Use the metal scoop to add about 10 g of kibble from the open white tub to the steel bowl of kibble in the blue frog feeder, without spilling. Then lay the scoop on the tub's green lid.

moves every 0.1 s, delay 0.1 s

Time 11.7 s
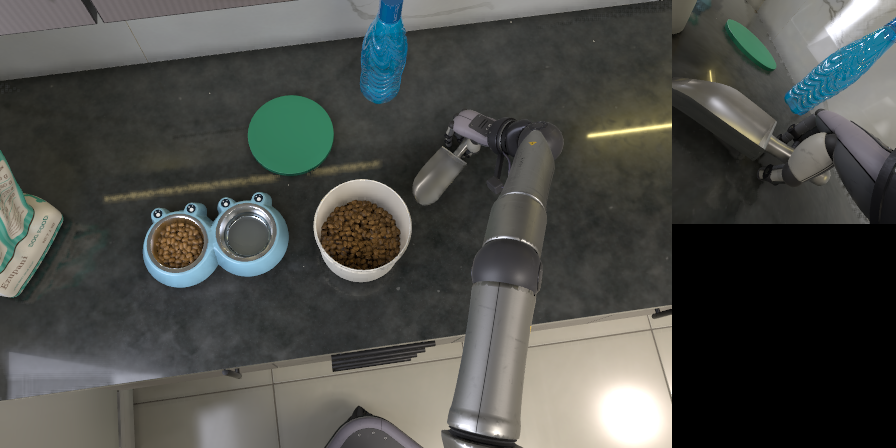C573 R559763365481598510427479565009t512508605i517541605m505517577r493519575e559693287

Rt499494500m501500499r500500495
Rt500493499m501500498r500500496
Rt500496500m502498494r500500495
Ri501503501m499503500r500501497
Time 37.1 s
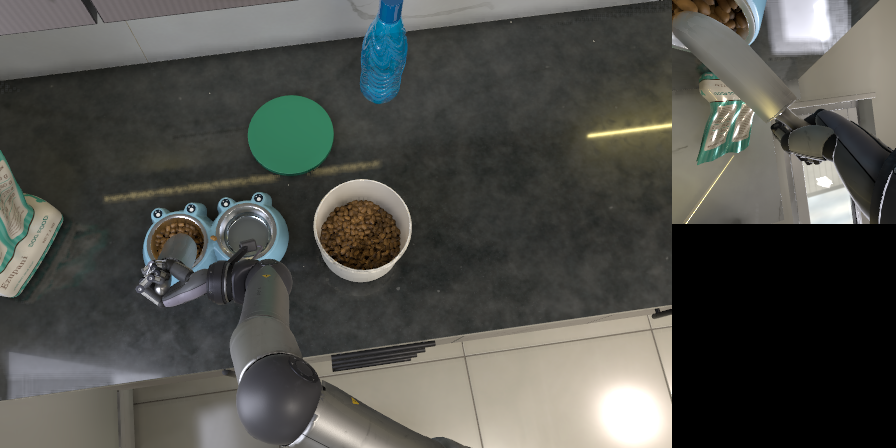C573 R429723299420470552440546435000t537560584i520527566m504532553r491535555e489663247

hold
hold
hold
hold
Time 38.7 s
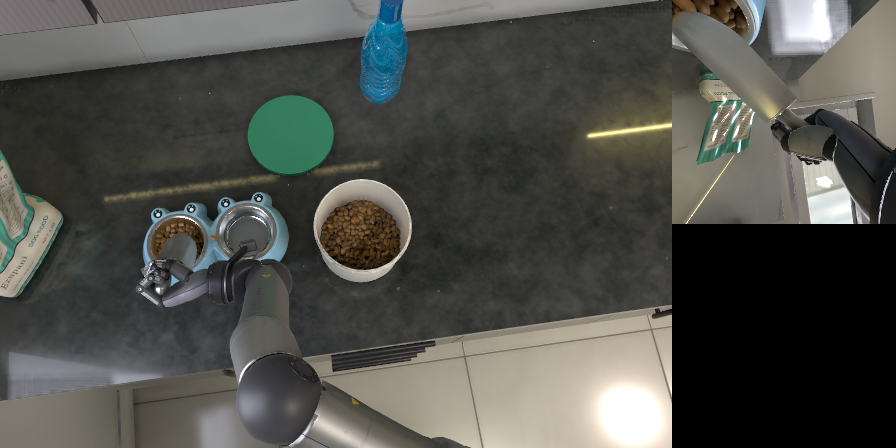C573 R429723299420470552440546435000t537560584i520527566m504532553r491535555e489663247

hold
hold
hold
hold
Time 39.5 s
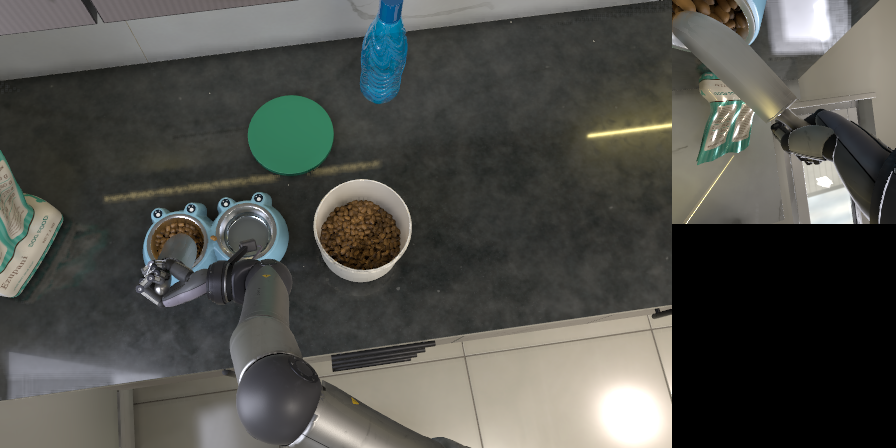C573 R429723299420470552440546435000t537560584i520527566m504532553r491535555e489663247

hold
hold
hold
hold
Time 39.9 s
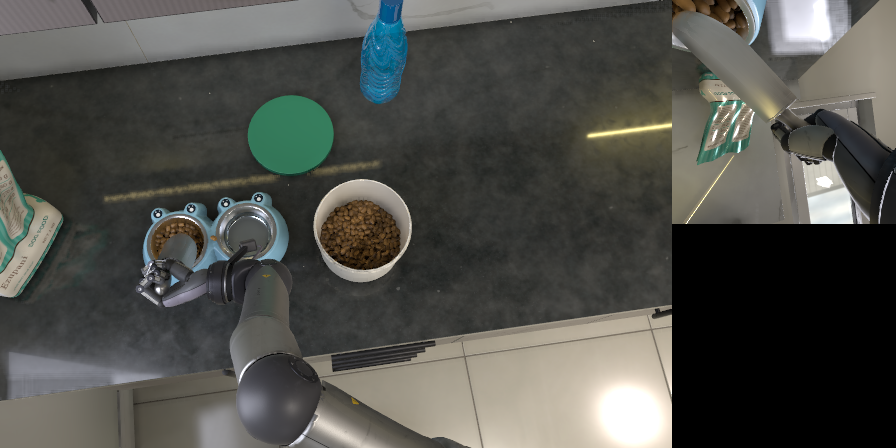C573 R429723299420470552440546435000t537560584i520527566m504532553r491535555e489663247

hold
R499496502498501499500
R498493507494503499500
R496489514488505498500
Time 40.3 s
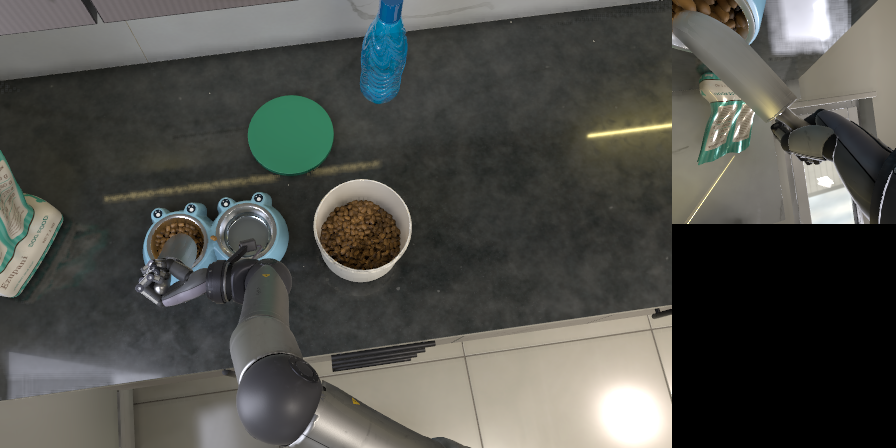C573 R429722301421473555439544434000t537560584i520527566m504532553r491535555e490662247

R495486519483507498500
R495484523481508498500
R496484525480509499500
R497486526479509500500
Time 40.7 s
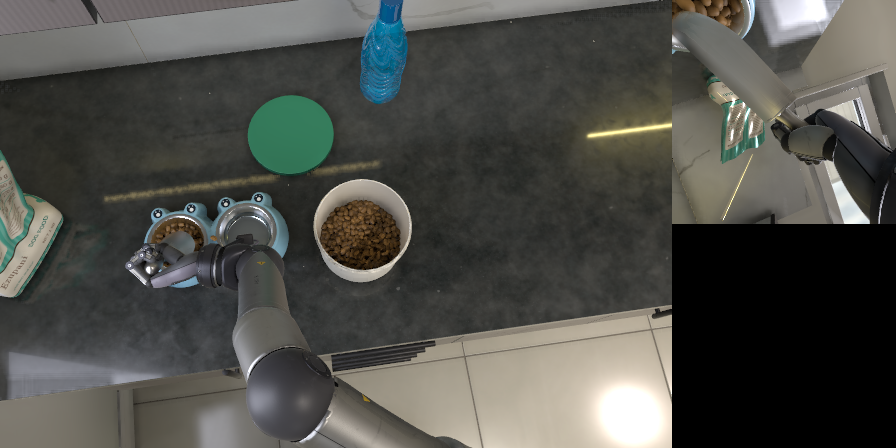C573 R427718308426487565434531431000t537560584i520527566m504532553r491535555e493658249

R499487527479508500500
R501489528479508500500
R502490528479508501500
R503491527479509502500
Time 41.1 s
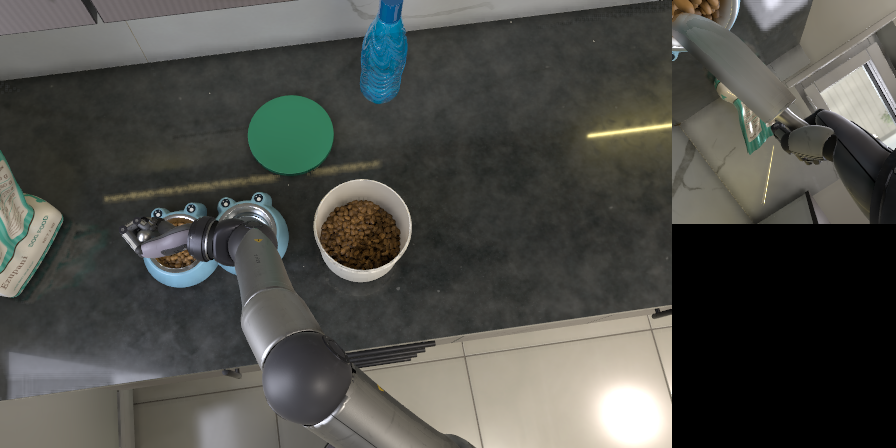C573 R427715319433505574427513433000t537560584i520527566m504532553r491535555e498657253

R504492527479509502500
R506494526479508503500
R507495526479508503500
R509497525479508504500
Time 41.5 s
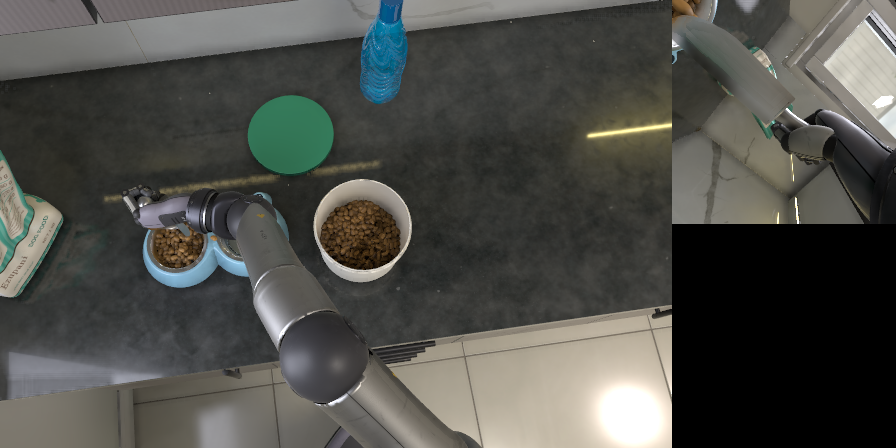C573 R429713329440522577420493440000t537560584i520527566m504532553r491535555e502657259

R510498524480508504500
R511499523480508505500
R512500522480508506500
R513502521479507506500
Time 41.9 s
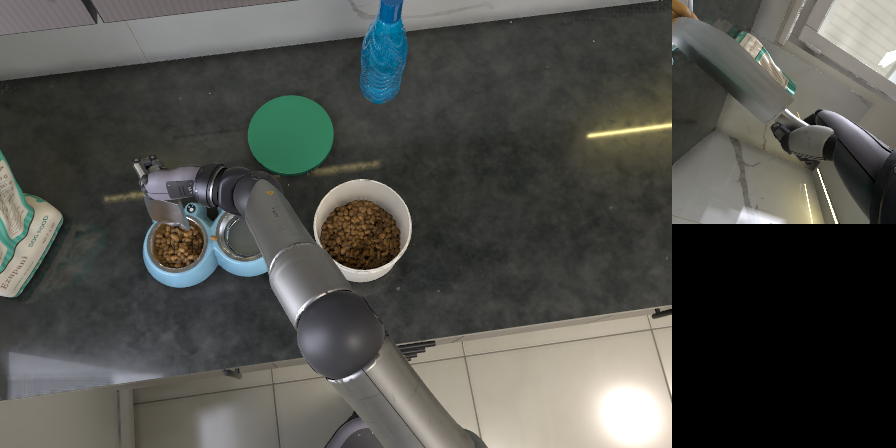C573 R434714339446540574416472454000t537560584i520527566m504532553r491535555e506659265

R513503520480507507500
R514504519480507507500
R514505518480507507500
R514506516480507508500
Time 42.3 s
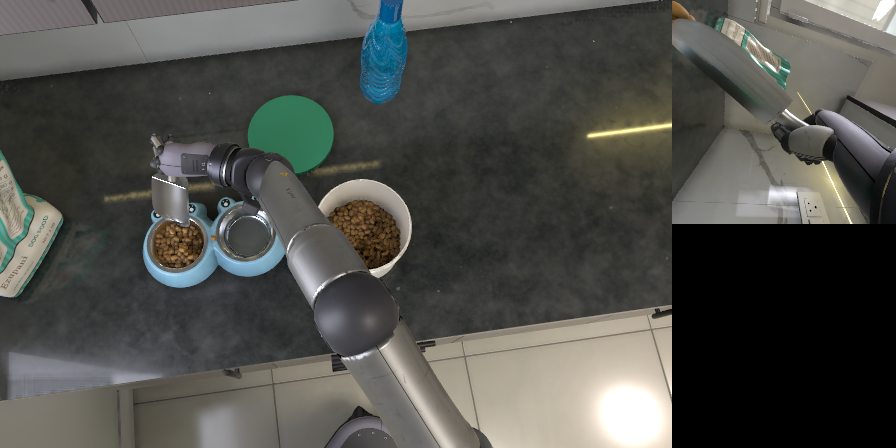C573 R439717346448554567416455471000t537560584i520527566m504532553r491535555e510662270

R514506515480506509500
R513507513480506509500
R513508511480505509500
R512508510480504509500
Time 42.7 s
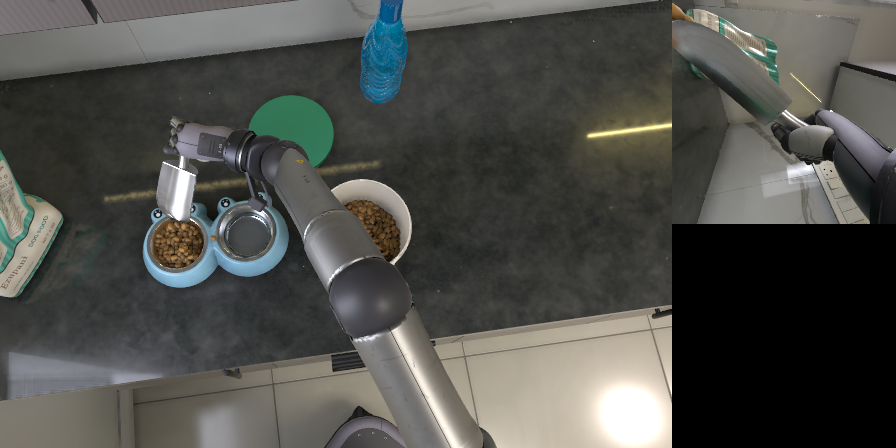C573 R443720351446562557420442488000t537560584i520527566m504532553r491535555e514666275

R511508508480504510500
R510509507480504510500
R509509505481504510500
R507508502485503508500
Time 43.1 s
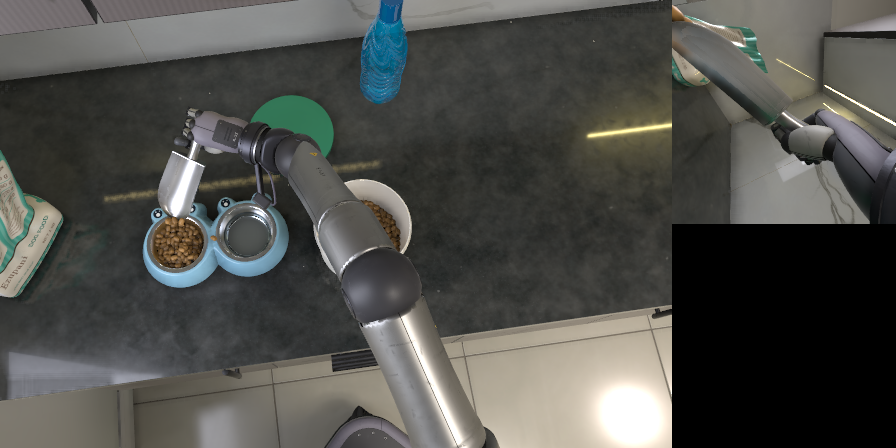C573 R447724354440568543428431509000t537560584i520527566m504532553r491535555e517671278

R505505501489502506500
R503502499494501504500
hold
hold
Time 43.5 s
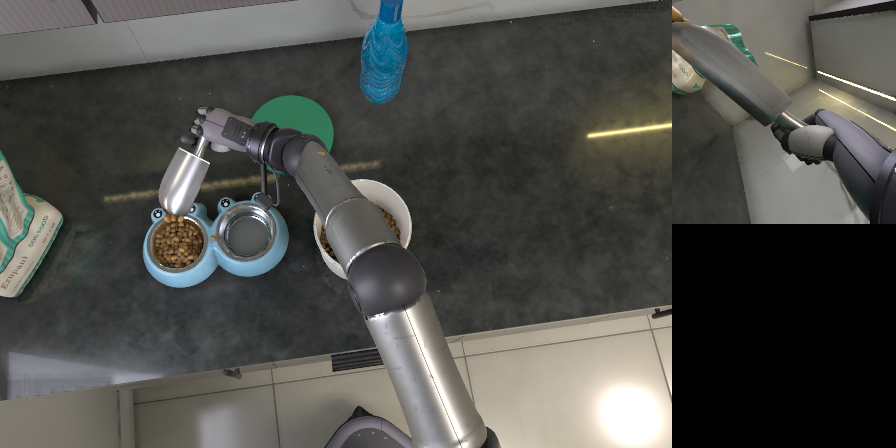C573 R447725354438568538432429515000t537560584i520527566m504532553r491535555e519672280

hold
hold
R501498498
hold
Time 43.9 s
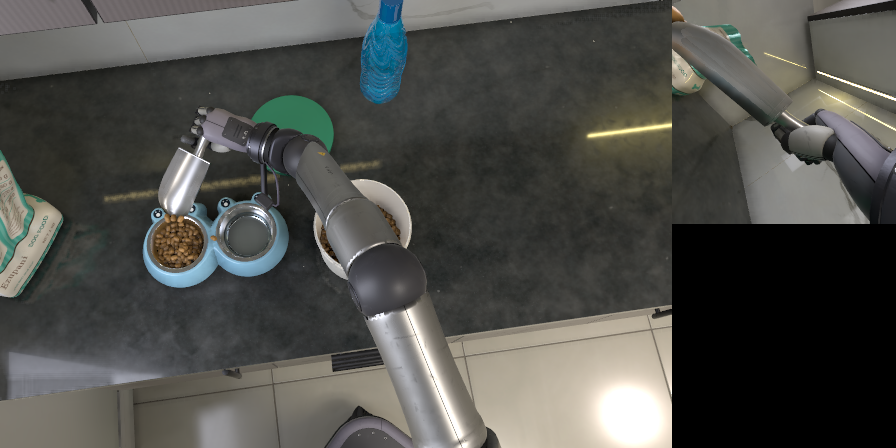C573 R447725354438568538432429515000t537560584i520527566m504532553r491535555e519672280

hold
hold
R501498498499500500500
hold
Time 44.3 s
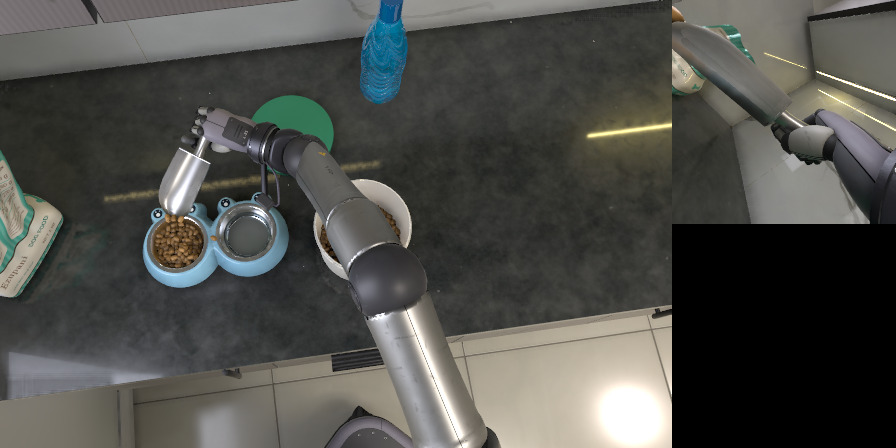C573 R448725354438568538432429515000t537560584i520527566m504532553r491535555e519672280

hold
hold
R500499499
hold
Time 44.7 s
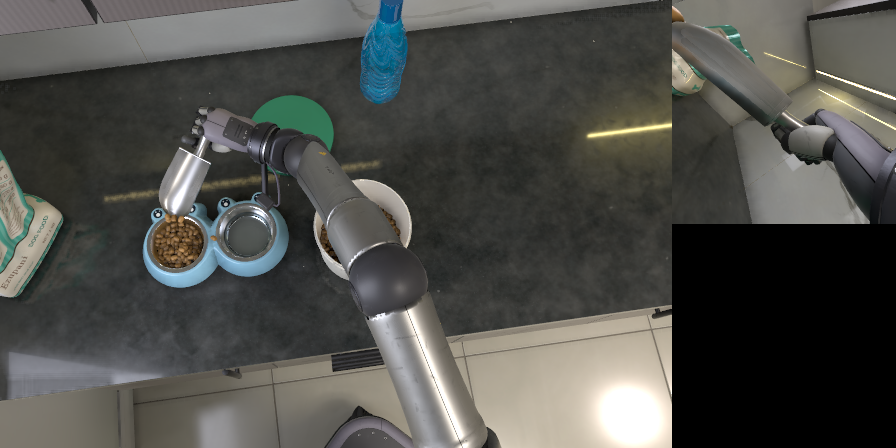C573 R448725354438568538432429516000t537560584i520527566m504532553r491535555e519672280

hold
hold
hold
hold
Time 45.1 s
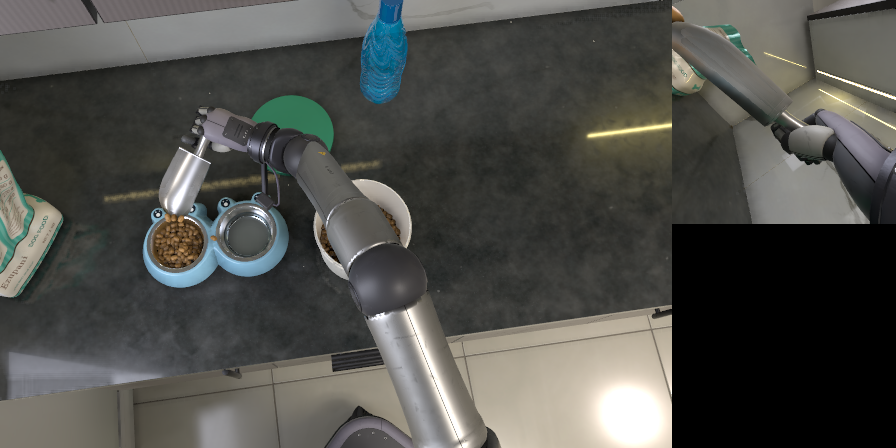C573 R448725354438568538432429516000t537560584i520527566m504532553r491535555e519672280

hold
hold
hold
hold
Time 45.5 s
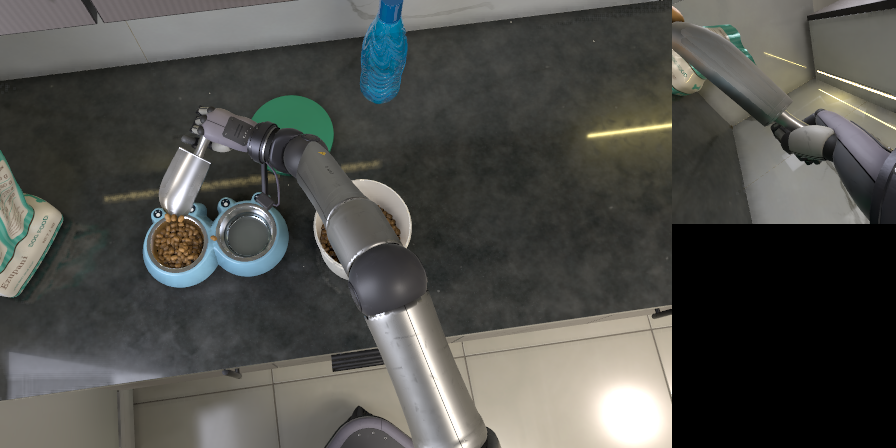C573 R448725354438568538432429516000t537560584i520527566m504532553r491535555e519672280

hold
hold
hold
hold
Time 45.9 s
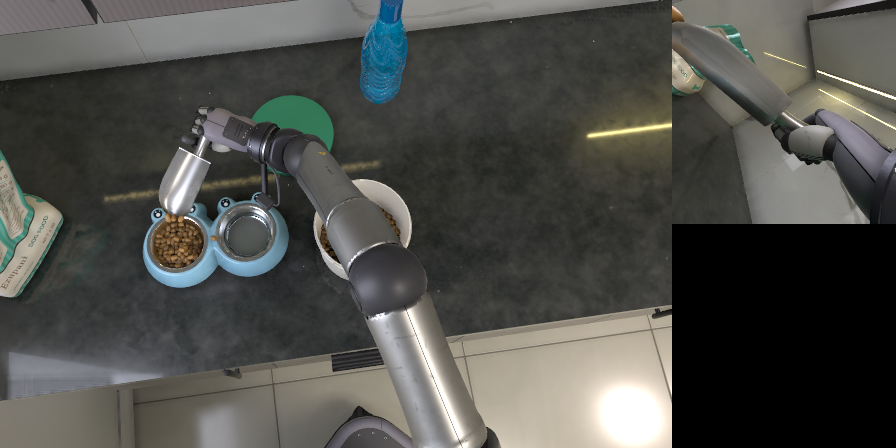C573 R448725354438568538432429516000t537560584i520527566m504532553r491535555e519672280

hold
hold
hold
hold
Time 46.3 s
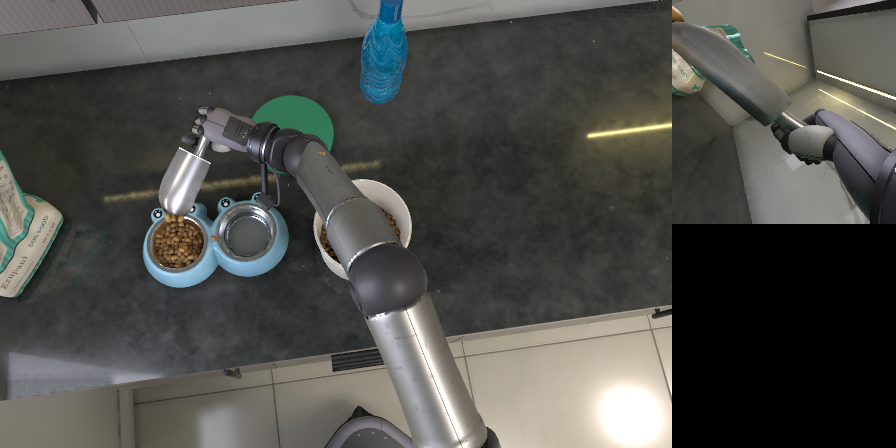C573 R448725354438568538432429516000t537560584i520527566m504532553r491535555e519672280

hold
hold
hold
hold
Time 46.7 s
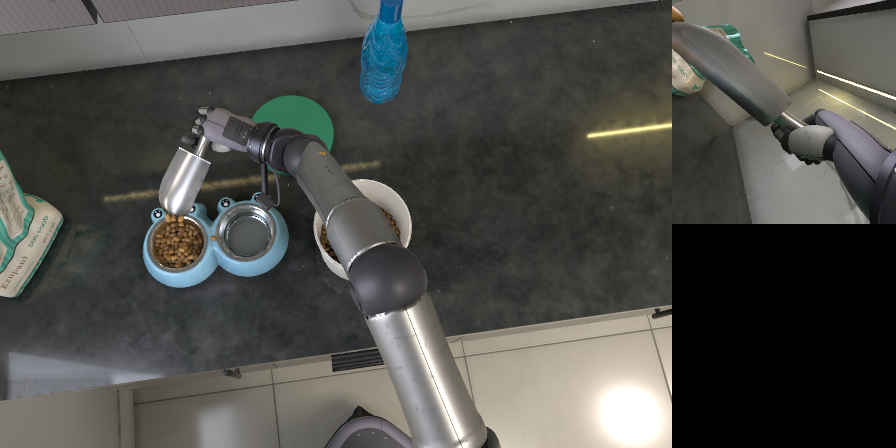C573 R448725354438568538432429516000t537560584i520527566m504532553r491535555e519672280

hold
hold
hold
hold
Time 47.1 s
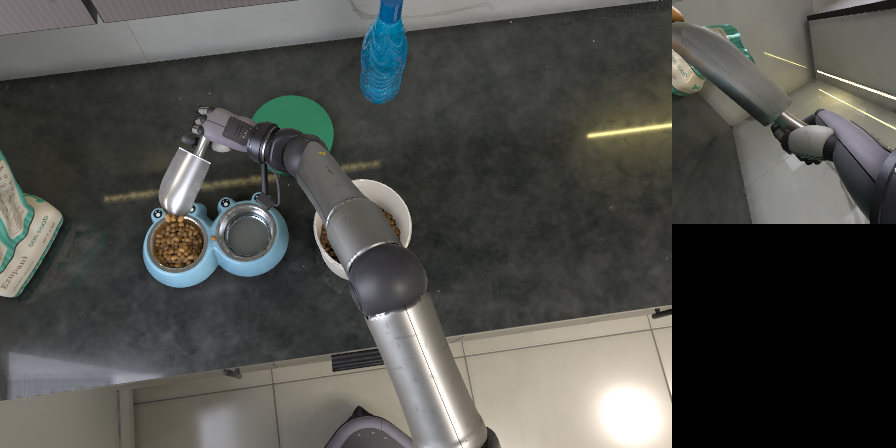C573 R448725354438568538432429516000t537560584i520527566m504532553r491535555e519672280

hold
hold
hold
hold
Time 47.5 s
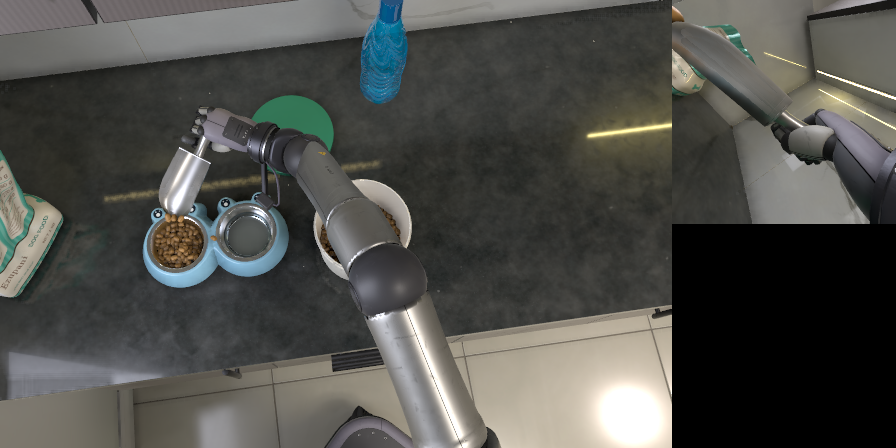C573 R448725354438568538432429516000t537560584i520527566m504532553r491535555e519672280

hold
hold
R501500499497500502500
R501502500494500504500
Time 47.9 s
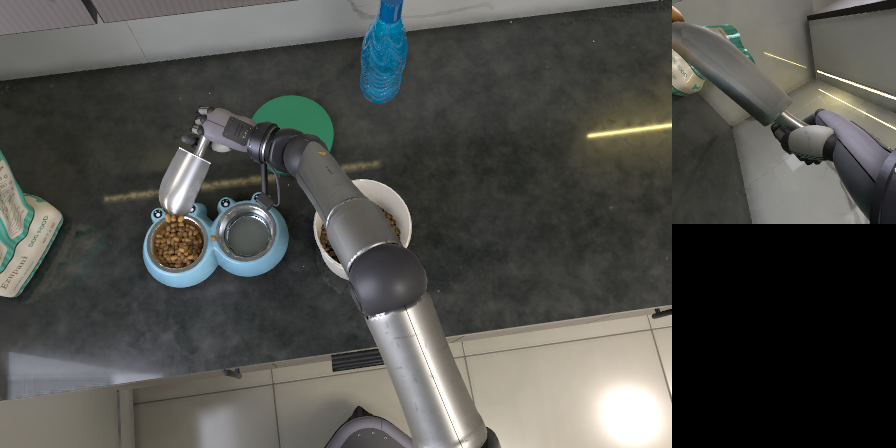C573 R448725354437568537432428516000t537560584i520527566m504532553r491535555e519673280

R501505500489500507500
R502507501485500509500
R506508500482499511500
R512506500482499512500
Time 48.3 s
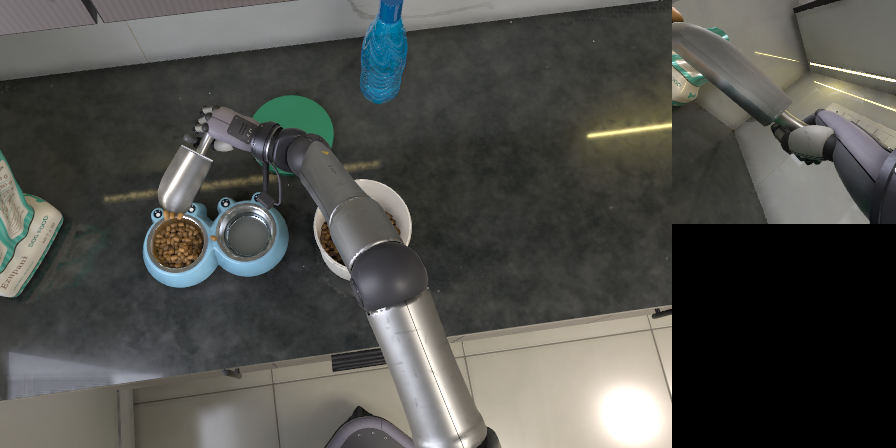C573 R449729354429566524441425530000t537560584i520527566m504532553r491535555e520677282

R530500503484499510500
R546495505487498508500
R559490507492497505500
R564489506495496502500
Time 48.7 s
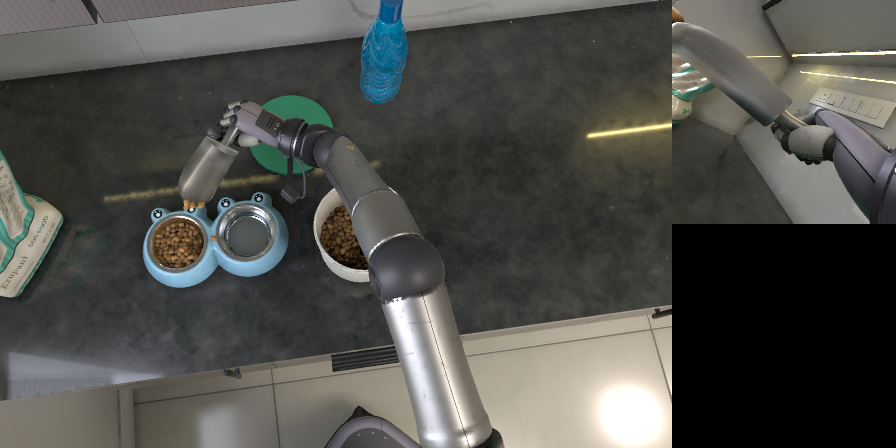C573 R462727356423562514447425540000t537560584i520527566m504532553r491535555e528678284

R565490504498496501500
R565493501499496500500
R565495498500496500500
R566495496501496500500
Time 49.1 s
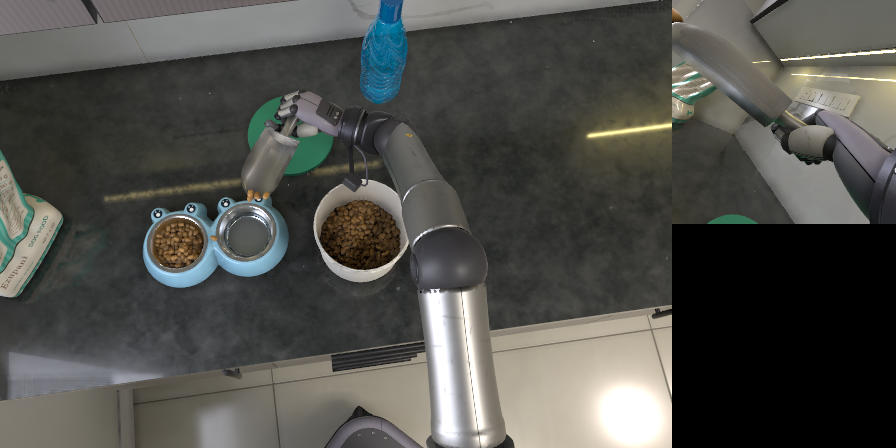C573 R488725357422562509445425538000t537560584i520527566m504532553r491535555e540675286

R566494493502496499500
R564493491504496498500e534496498
R558490491509496496500
R550488492514497495500
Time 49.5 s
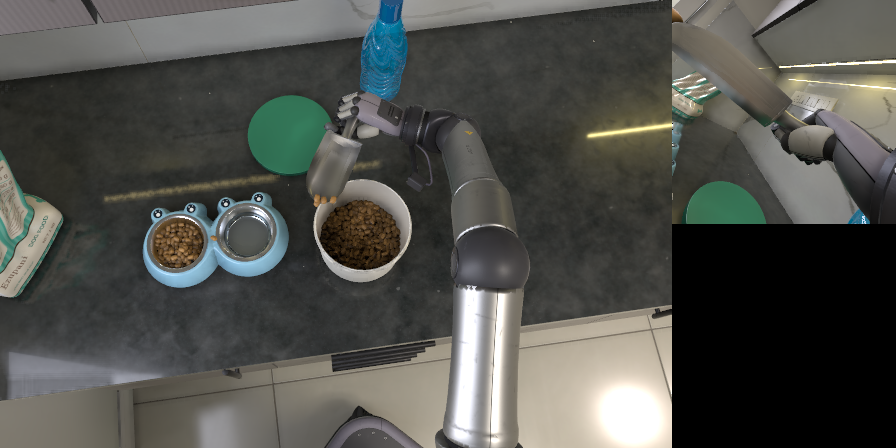C573 R511723354423563510441425530000t537560584i520527566m504532553r491535555e552673285

R536486494518498494500
R522485495520498493500
R511485496521499492500
R505485496521499492500
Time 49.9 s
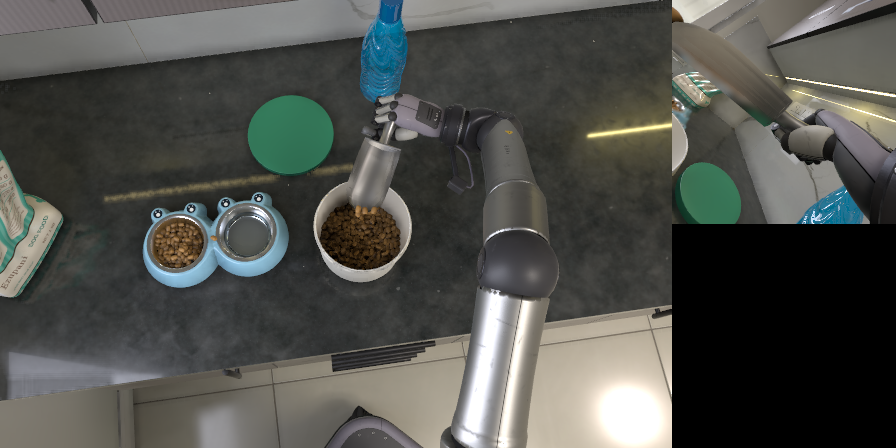C573 R519719353428566522435425513000t537560584i520527566m504532553r491535555e555668282

R502486495521500492500
R500487493522500492500
R498488491522500492500
R496488489521499493500
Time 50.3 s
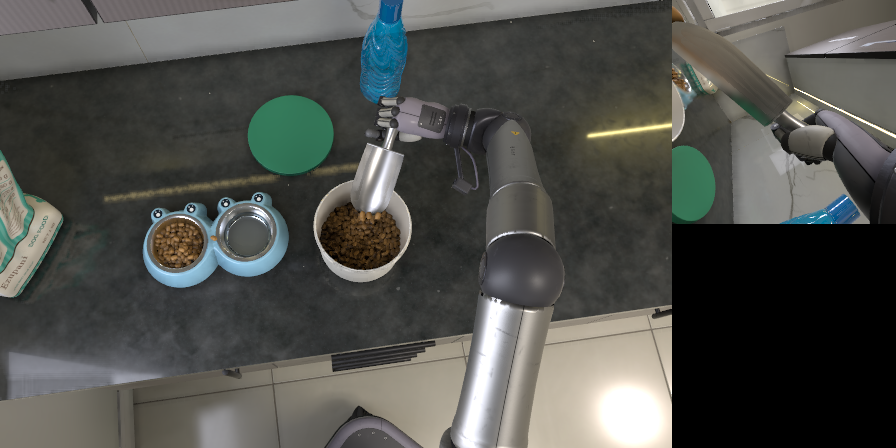C573 R519714352435563542427432491000t537560584i520527566m504532553r491535555e554661279

R496489488520499493500e498481488
R495490487520500493500
R496493488516500494500
R497495490512500495500
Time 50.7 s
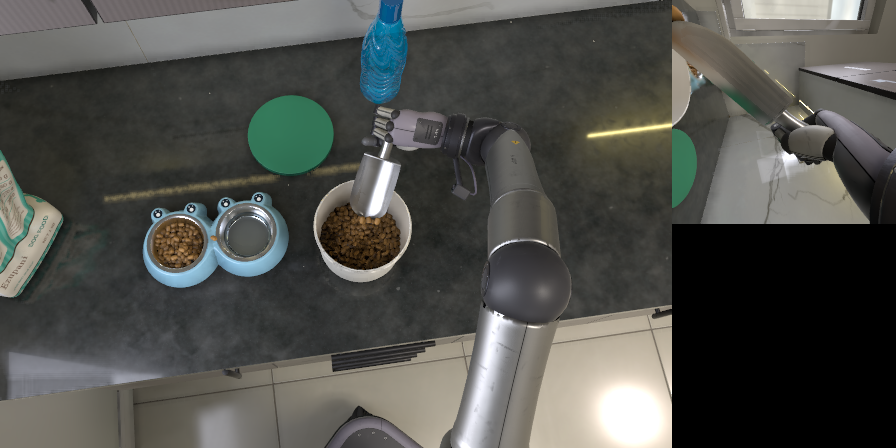C573 R518711349439558555423441477000t537560584i520527566m504532553r491535555e553654274

R498497494507500497500
hold
hold
hold
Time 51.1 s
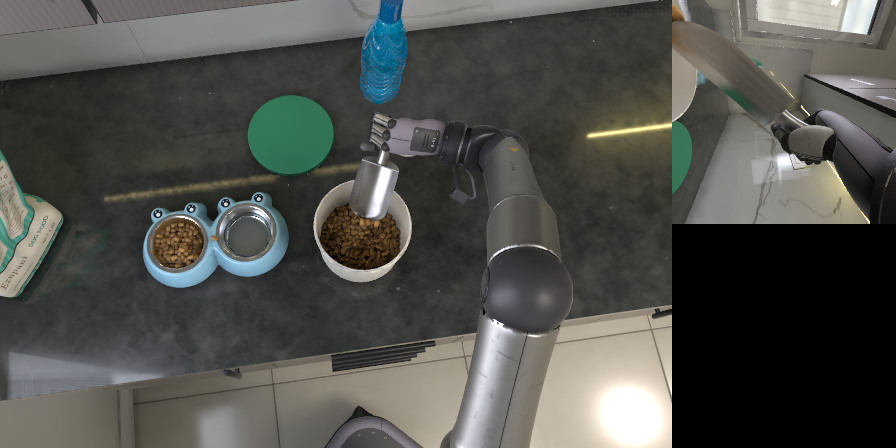C573 R518710348441556558421444473000t537560584i520527566m504532553r491535555e552652273

hold
hold
R499499499
hold
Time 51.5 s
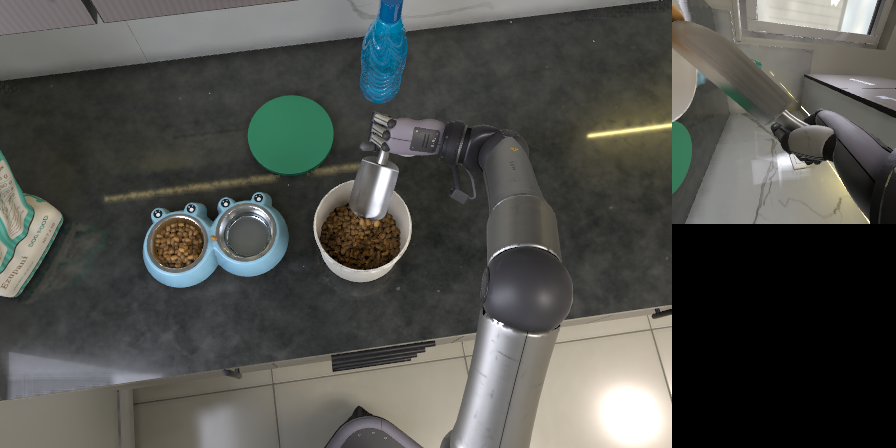C573 R518710348441556558421444473000t537560584i520527566m504532553r491535555e552652273

hold
R499499499
hold
hold
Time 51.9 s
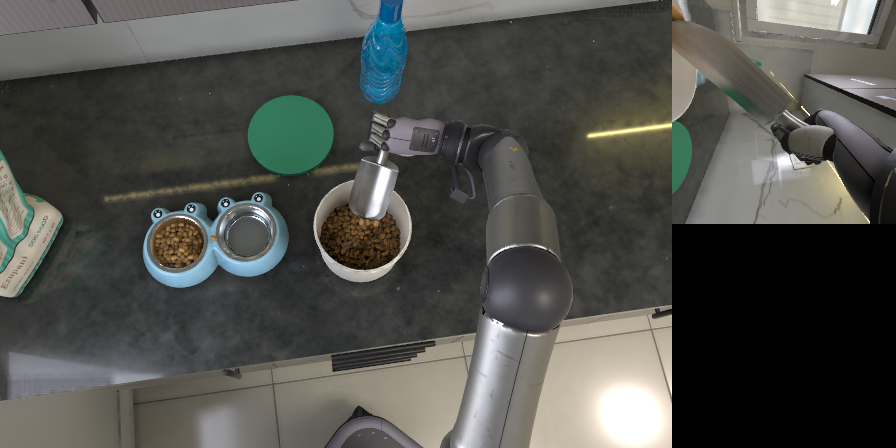C573 R517710348441556558421444473000t537560584i520527566m504532553r491535555e552652273

hold
hold
hold
hold
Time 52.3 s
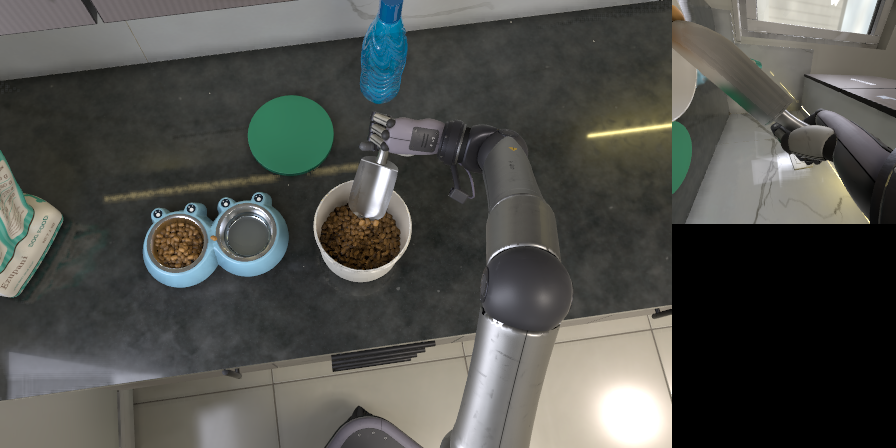C573 R517710348441556558421444473000t537560584i520527566m504532553r491535555e552652273

hold
hold
hold
hold
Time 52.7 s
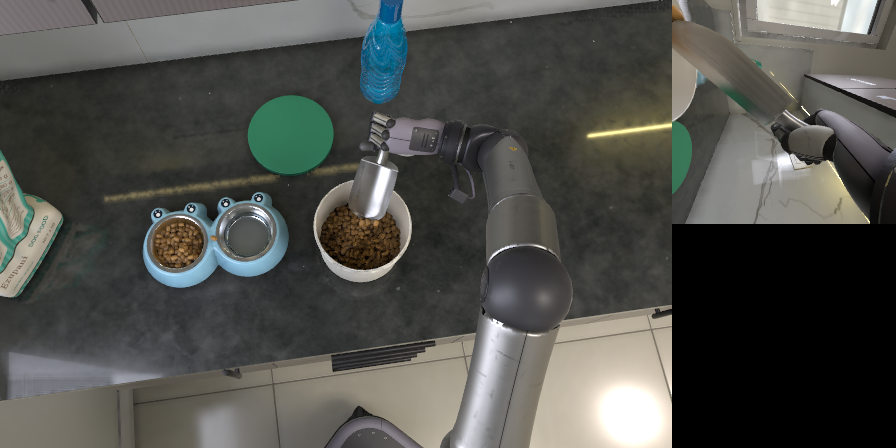C573 R517710348441556558421444473000t537560584i520527566m504532553r491535555e552652273

hold
hold
hold
hold
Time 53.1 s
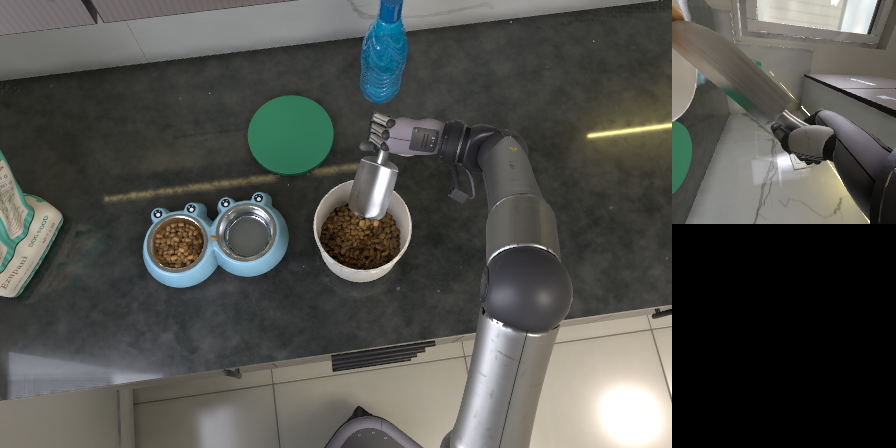C573 R517710348441556558421444473000t537560584i520527566m504532553r491535555e552652273

hold
hold
hold
hold
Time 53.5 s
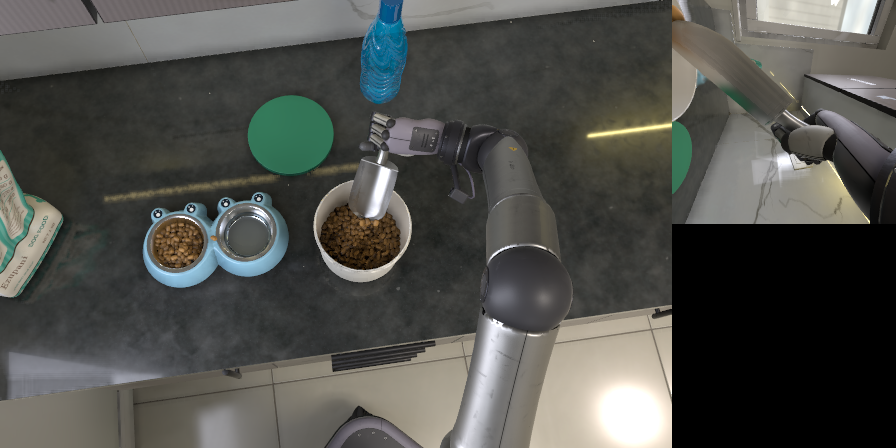C573 R517710348441556558421444473000t537560584i520527566m504532553r491535555e552652273

hold
hold
hold
hold
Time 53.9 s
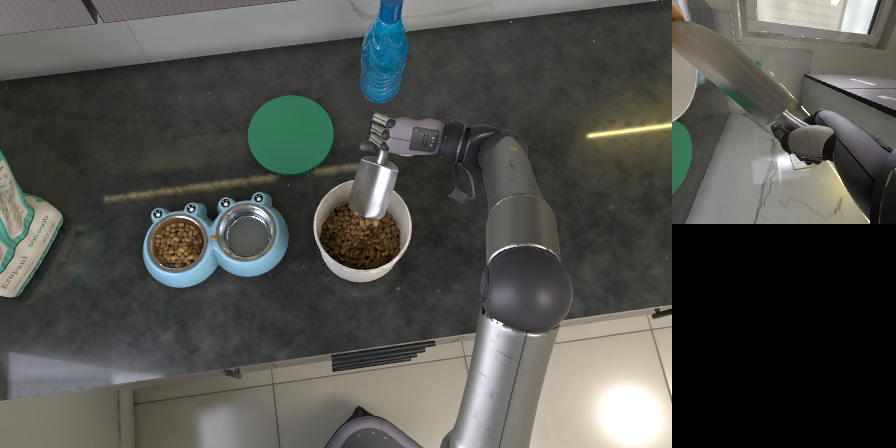C573 R517710348441556558421444473000t537560584i520527566m504532553r491535555e552652273

hold
hold
hold
hold
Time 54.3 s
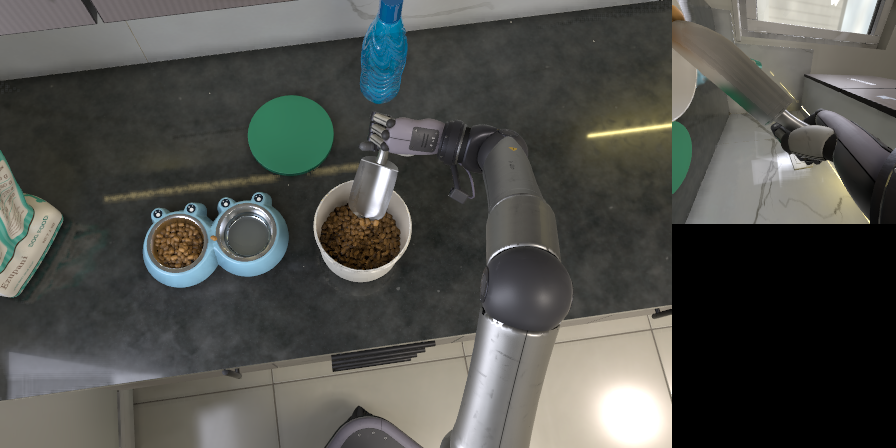C573 R517710348441556558421444473000t537560584i520527566m504532553r491535555e552652273

hold
hold
hold
hold
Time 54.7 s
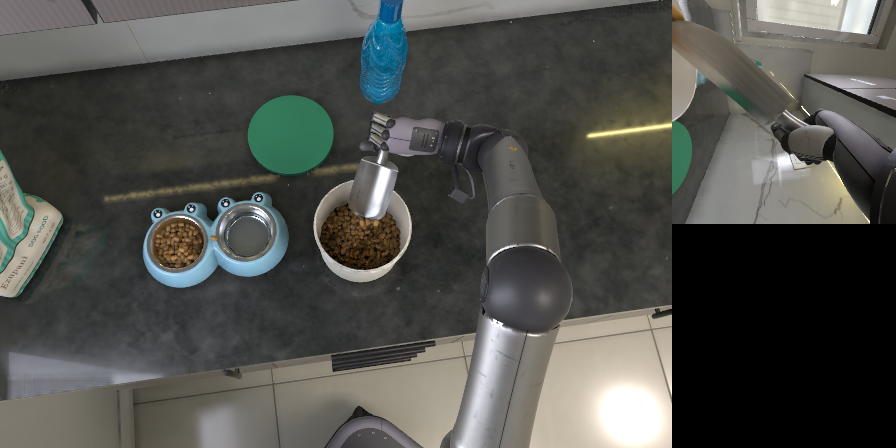C573 R517710348441556558421444473000t537560584i520527566m504532553r491535555e552652273

hold
hold
hold
hold
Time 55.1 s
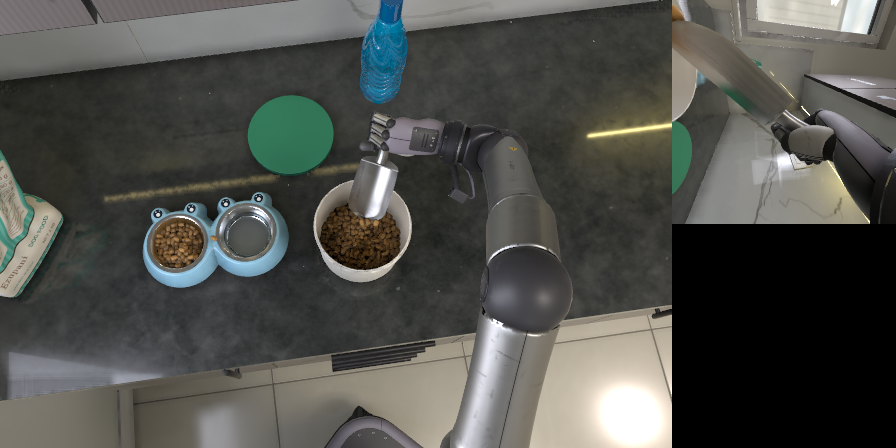C573 R517710348441556558421444473000t537560584i520527566m504532553r491535555e552652273

R499498496503500499500
R497496492507500497500
R495494487513500495500e490488491
R493493482517500494500e483485488
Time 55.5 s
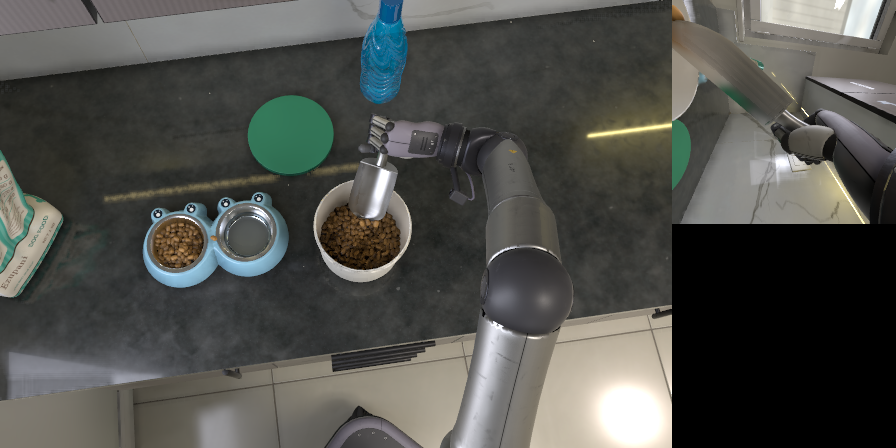C573 R517709346442553562420449469000t537560584i520527566m504532553r491535555e551650272

R492493479520501493500e478484487
R492495477521501492500e472485486
R492497476521501492500e474486486
R492499475521501492500
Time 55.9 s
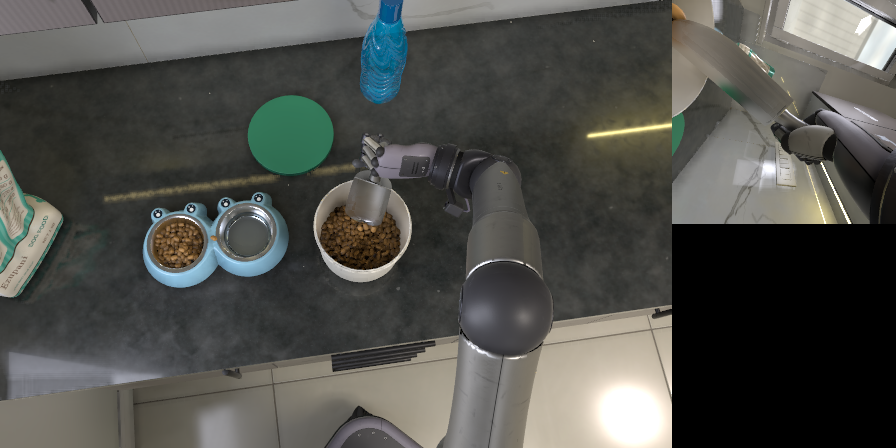C573 R514707338448538576415468458000t537560584i520527566m504532553r491535555e542644266

R491500474521500492500
R491502473521500492500
R490505473521500492500
R490507472522501492500
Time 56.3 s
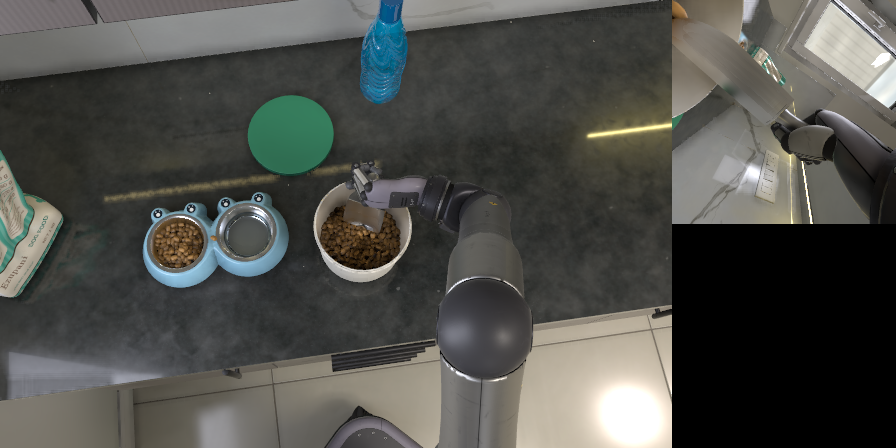C573 R511708329452522585413488453000t537560584i520527566m504532553r491535555e537640262

R490510471522500492500
R490513470522500492500
R489517470521500493500
R489521470521500493500
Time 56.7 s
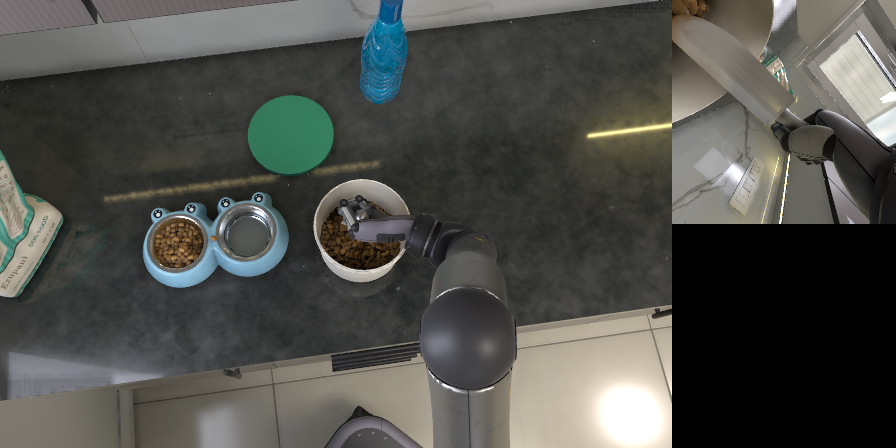C573 R508712320453505588412507453000t537560584i520527566m504532553r491535555e533640261

R490527472520500493500e497516517
R492531477518500493500e503521524
R498531492512500496500e506525527
R503527508e506525525
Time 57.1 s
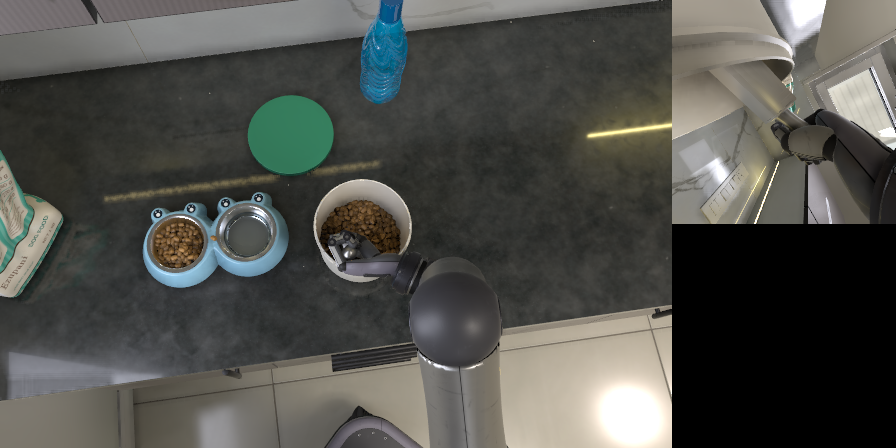C573 R505723313453488588413524457000t537560584i520527566m504532553r491535555e533647268

R508515522
R509501526
R506486517
R501477502
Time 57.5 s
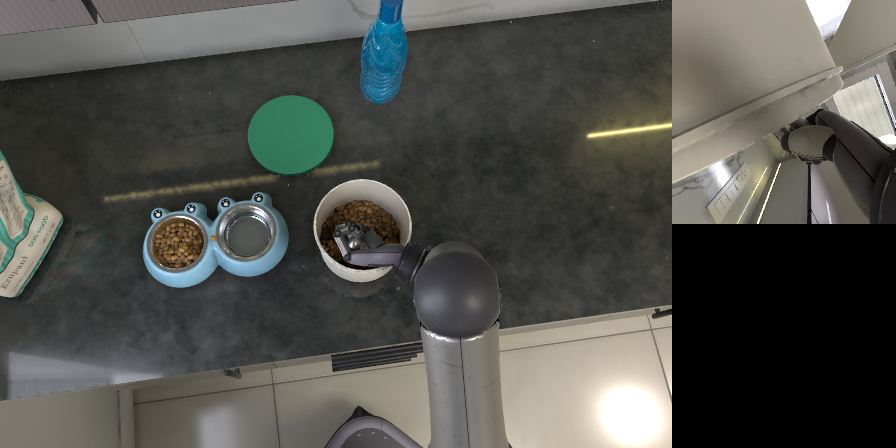C573 R508724320453488587413524457000t537560584i520527566m504533552r491535555e534651272

R494480482m500502502
R489491470i501499496m500503503
R491509476i502499495m500504503
R497522492m501505502
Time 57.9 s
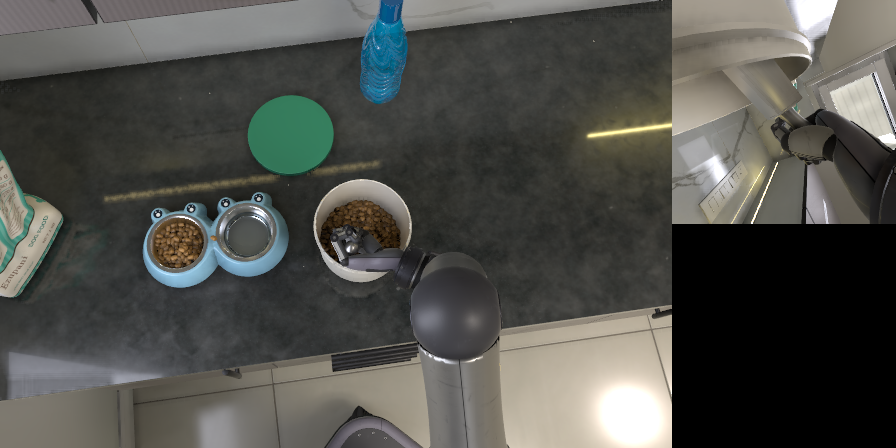C573 R505721313453488587413524457000t537561584i520527566m504534555r491535556e532647267

R504522512t499500500m501504499
R509511524m501503497
R508492523
R506477515e504486489
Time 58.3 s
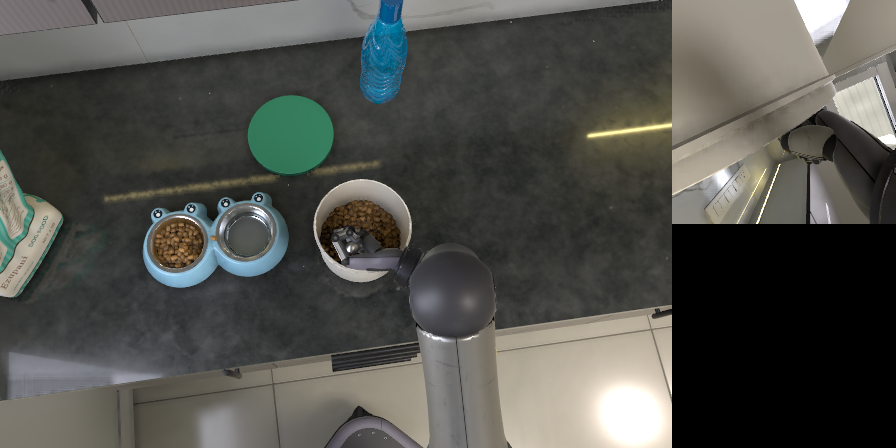C573 R507725319453488587413524456000t537561584i520527566m505535555r491536555e533652272

R501467503
R498463494e492474472
R497462492495500501500e489474469
R498464497490500503500e494476469
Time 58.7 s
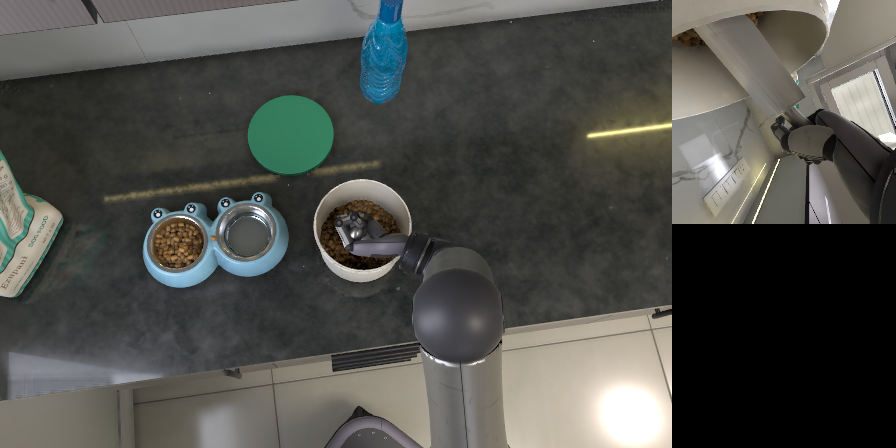C573 R507713319453490588413523456000t537561584i520527566m506534555r491536555e531643263

R502469506484500506500
R505476513481500507500
R507483519479500507500e498497495
R507488521478500507500e495502502
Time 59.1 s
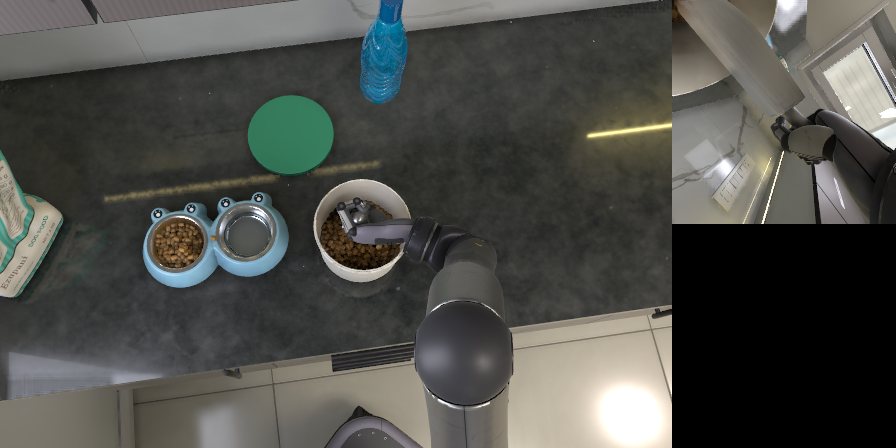C573 R509704324453508588412504453000t537561584i520527566m506534555r491536555e532638257

R506492521478500507500
R507495521478500508500
R508497522478501508500
R509498522478501508500
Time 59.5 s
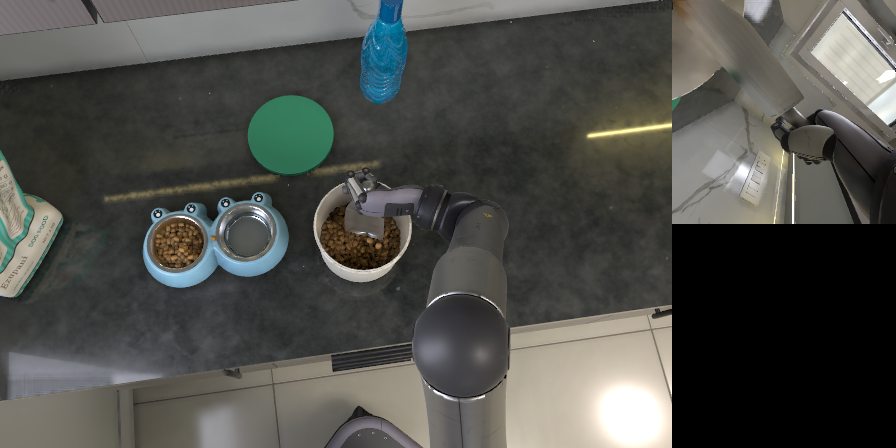C573 R511703331452524584413485454000t537561584i520527566m506534555r491536555e534640260

R508499521479501507500
R508500520479502507500
R508502519479502507500
R508503518478503507500
